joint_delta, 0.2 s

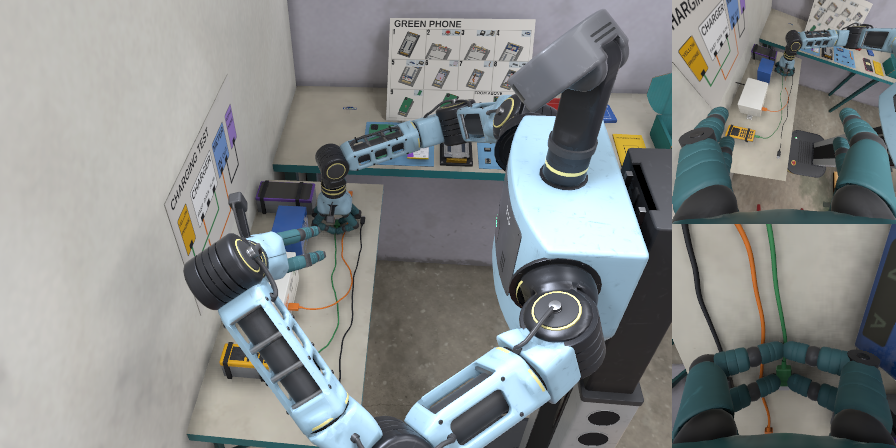R joints 29 54 -42 90 59 -82 22, 460 -353 -2, 0 0 -100, 100 2 0, 0, tips 19 -6 108, 19 6 108, -19 11 108, -19 -11 108. L joints 70 41 -31 92 -69 99 -111, 475 132 427, -3 -75 -66, -96 -15 22, 112, tips 19 66 131, 19 -66 131, -19 -66 131, -19 66 131. Torso joints 780. Base. Camera 277 731 1077, 12 -71 -69, -99 -12 -5

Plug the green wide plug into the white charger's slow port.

R499508503514504499494500t500503498i500496497m500495497r500505498 Lr500500500 B500500500
